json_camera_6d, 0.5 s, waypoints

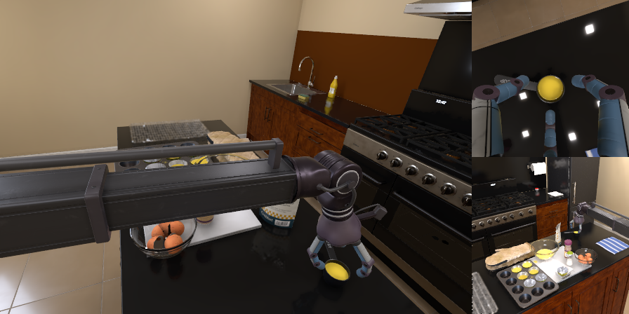R 245 237 575, 25 84 48, -39 54 -75, 78, tips 0 -47 146, 41 23 146, -41 23 146. Camera 1463, 7 -88 -46
{"arm": {"position": [0.245, 0.237, 0.575], "rotation": [0.886, -0.004, -0.463, -0.388, 0.542, -0.746], "gripper": 0.078, "thumb": [0.000, -0.047, 0.146], "index": [0.041, 0.023, 0.146], "middle": [-0.041, 0.023, 0.146]}}

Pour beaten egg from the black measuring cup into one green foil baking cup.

{"arm": {"position": [0.242, 0.276, 0.596], "rotation": [0.886, -0.004, -0.464, -0.388, 0.541, -0.746], "gripper": 0.078, "thumb": [0.000, -0.047, 0.146], "index": [0.041, 0.024, 0.146], "middle": [-0.041, 0.024, 0.146]}}
